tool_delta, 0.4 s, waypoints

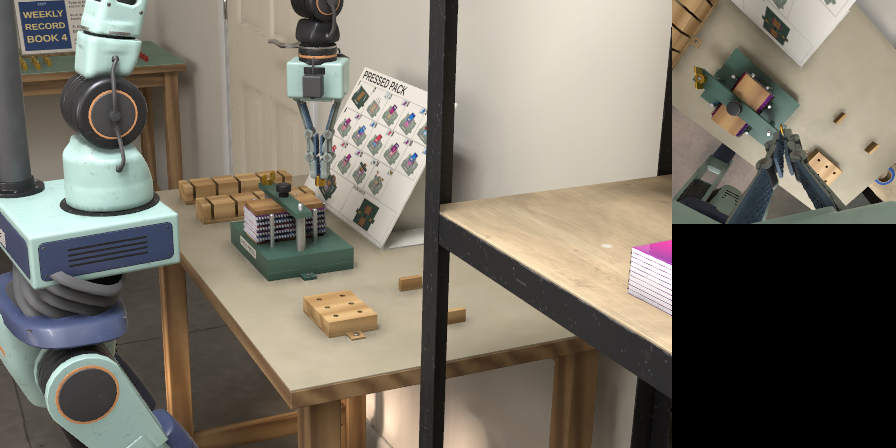R -29 470 1717, 1 100 0, 98 -1 -20, 3. Camera 662, 0 32 95, 100 0 0

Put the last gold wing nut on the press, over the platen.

R491466522500500460497
